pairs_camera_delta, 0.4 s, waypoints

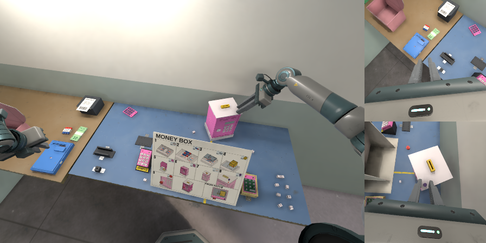R 295 -63 852, -48 43 76, 30 -74 60, 25. L -549 102 646, -30 24 92, 80 -47 38, 20. Base. Camera 856, 0 -63 -78

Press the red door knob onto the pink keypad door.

R: position x=-41 y=-16 z=-31 rotation rx=+0.0 ry=-1.5 rz=-2.7 | L: position x=+0 y=+0 z=+0 | base forward=+0 left=+0 turn_left=+0.0
